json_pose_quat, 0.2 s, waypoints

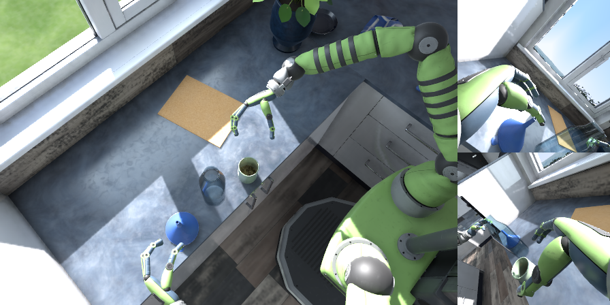R 594 125 154, -55 67 -50, 79 61 -5, 104, tips 15 -19 143, 23 100 144, 6 101 144. L 512 564 194, 55 -81 -21, -83 -56 -5, 44, tips 15 -11 147, 23 -70 144, 6 -70 143. Camera 331 520 1138, 26 -27 -93, -71 -71 1
{"right": {"position": [0.594, 0.125, 0.154], "rotation": [0.459, -0.392, -0.771, -0.203], "gripper": 0.104, "thumb": [0.015, -0.019, 0.143], "index": [0.023, 0.100, 0.144], "middle": [0.006, 0.101, 0.144]}, "left": {"position": [0.512, 0.564, 0.194], "rotation": [0.277, 0.678, -0.381, 0.564], "gripper": 0.044, "thumb": [0.015, -0.011, 0.147], "index": [0.023, -0.070, 0.144], "middle": [0.006, -0.070, 0.143]}}

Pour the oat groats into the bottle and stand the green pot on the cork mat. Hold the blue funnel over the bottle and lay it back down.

{"right": {"position": [0.599, 0.142, 0.105], "rotation": [0.507, -0.368, -0.739, -0.247], "thumb": [0.015, -0.020, 0.143]}, "left": {"position": [0.538, 0.571, 0.134], "rotation": [0.326, 0.631, -0.346, 0.613], "thumb": [0.015, -0.011, 0.146], "index": [0.024, -0.070, 0.144], "middle": [0.006, -0.070, 0.144]}}
